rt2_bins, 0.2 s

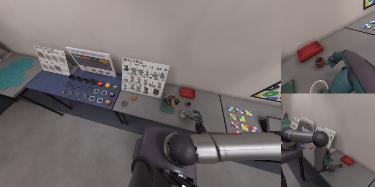R 408 -199 885, 59 54 -60, 67 -74 0, 66, tips 15 6 124, 23 87 125, 7 87 125, -10 40 66, -22 39 59. Base. Camera 7 169 1717, 50 14 -85, 26 -97 0

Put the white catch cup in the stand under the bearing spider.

0 121 130 123 128 128 150 80 128 128 128 128 128 128 128 128 128 128 128 128 128 128 128 128 128 128
